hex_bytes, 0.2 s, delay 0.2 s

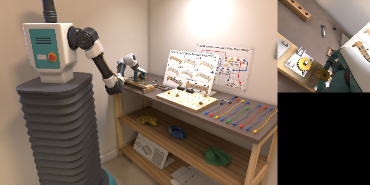R -1 448 1480, 0 100 -1, 73 1 68, 14, tips 18 26 106, 18 67 108, 6 45 62, -10 42 56, -22 42 51. Base. Camera 510, -1 35 94, 100 2 0

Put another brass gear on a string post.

803802843800800800FFF800800800800800800800800800800800800800800800800800800
